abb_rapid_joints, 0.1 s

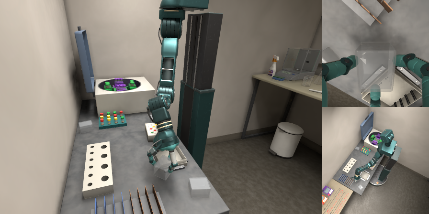R joints -58 17 93 24 -77 143, 281 402 102, 0 0 -100, 10 -99 0, 62, tips 0 -39 152, 35 20 152, -33 19 152. Torso joints 741. Base. Camera 526 893 610, -37 -83 -42, -92 40 3
MoveAbsJ [-57.9,16.6,92.9,23.9,-76.8,143.3], vmax, fine, tool0;
g_MoveTo 62.1;
Set_thumb [0.0,-39.0,152.1];
Set_index [35.2,20.3,152.0];
Set_middle [-33.2,19.2,151.6];
Set_torso [741.0];
Set_base [0.0,0.0,0.0];

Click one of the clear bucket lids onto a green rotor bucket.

MoveAbsJ [-53.9,11.6,108.6,21.1,-85.3,150.7], vmax, fine, tool0;
g_MoveTo 47.1;
Set_thumb [0.0,-22.3,147.5];
Set_index [14.4,8.0,145.5];
Set_middle [-14.0,8.2,145.1];
